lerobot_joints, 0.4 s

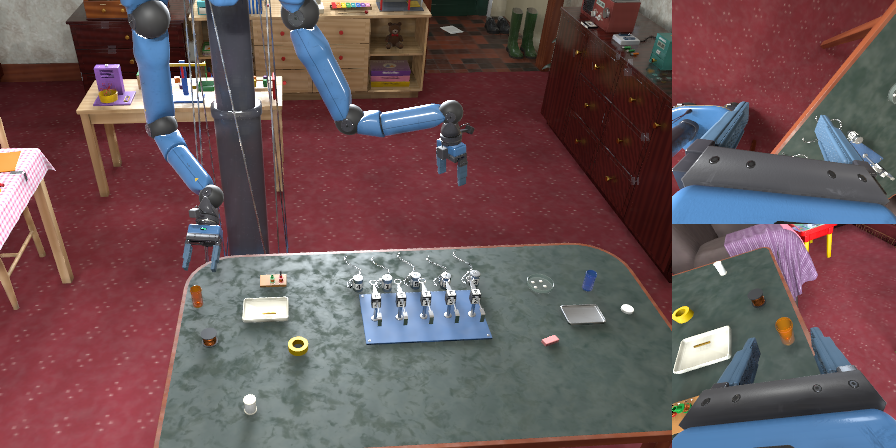R joints -31 -13 87 -60 -43 -101, 480 -128 95, 83 -18 -52, -22 -98 0, 72. L joints 72 19 87 1 -99 -140, 237 689 198, 5 12 -99, 93 36 9, 94. Torso joints 792. Base. Camera 1932 67 1257, -81 11 -58, 13 99 1
{"right_j1.pos": -31.0, "right_j2.pos": -13.0, "right_j3.pos": 87.3, "right_j4.pos": -60.1, "right_j5.pos": -42.5, "right_j6.pos": -101.4, "right_grip.pos": 77, "left_j1.pos": 72.0, "left_j2.pos": 19.3, "left_j3.pos": 87.1, "left_j4.pos": 0.6, "left_j5.pos": -99.1, "left_j6.pos": -140.4, "left_grip.pos": 100, "t1.pos": 792.0, "forward.pos": 0.0, "left.pos": 0.0, "turn_left.pos": 0.0}

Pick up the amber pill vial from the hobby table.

{"right_j1.pos": -31.0, "right_j2.pos": -13.5, "right_j3.pos": 89.0, "right_j4.pos": -58.9, "right_j5.pos": -43.1, "right_j6.pos": -102.9, "right_grip.pos": 77, "left_j1.pos": 72.0, "left_j2.pos": 19.6, "left_j3.pos": 88.1, "left_j4.pos": 0.6, "left_j5.pos": -100.3, "left_j6.pos": -140.3, "left_grip.pos": 100, "t1.pos": 774.9, "forward.pos": 0.0, "left.pos": 0.0, "turn_left.pos": 0.0}
